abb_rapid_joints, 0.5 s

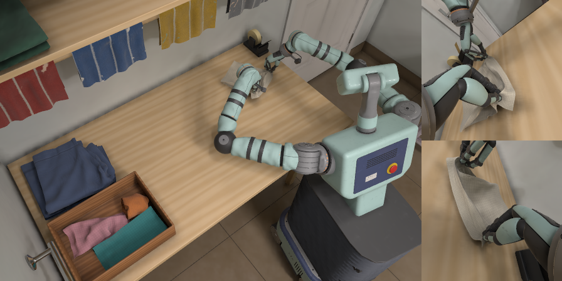R joints 106 26 -50 58 105 -84 9, 691 61 839, 1 0 -100, 43 90 0, 0, tips 13 34 105, 18 38 104, 5 44 105. L joints 77 70 -27 106 116 -92 28, 597 200 858, 0 0 -100, -65 76 0, 0, tips 13 -31 105, 18 -40 105, 5 -42 105. Torso joints 65. Base. Camera -313 839 2052, 51 -24 -83, -40 -91 2
T_ROB_R: MoveAbsJ [106.4,26.5,-49.6,58.2,105.5,-83.7,9.4], vmax, fine, tool0;
T_ROB_R: g_MoveTo 0.0;
T_ROB_R: Set_thumb [12.6,34.3,104.7];
T_ROB_R: Set_index [17.6,38.0,104.1];
T_ROB_R: Set_middle [4.8,44.1,105.4];
T_ROB_L: MoveAbsJ [76.9,69.9,-27.1,106.0,115.5,-92.5,28.2], vmax, fine, tool0;
T_ROB_L: g_MoveTo 0.0;
T_ROB_L: Set_thumb [12.7,-31.2,104.6];
T_ROB_L: Set_index [17.6,-39.8,104.7];
T_ROB_L: Set_middle [4.7,-41.7,104.9];
Set_torso [64.5];
Set_base [0.0,0.0,0.0];

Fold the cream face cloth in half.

T_ROB_R: MoveAbsJ [110.9,30.5,-52.3,66.6,103.2,-86.6,29.5], vmax, fine, tool0;
T_ROB_R: Set_thumb [17.4,68.4,84.8];
T_ROB_R: Set_index [14.9,18.0,92.5];
T_ROB_R: Set_middle [3.9,31.8,98.8];
T_ROB_L: MoveAbsJ [84.0,73.8,-31.7,108.6,110.5,-94.9,49.4], vmax, fine, tool0;
T_ROB_L: Set_thumb [17.4,-64.6,86.0];
T_ROB_L: Set_index [14.7,-18.1,91.5];
T_ROB_L: Set_middle [4.1,-30.9,98.4];
Set_base [0.0,-0.2,0.0];
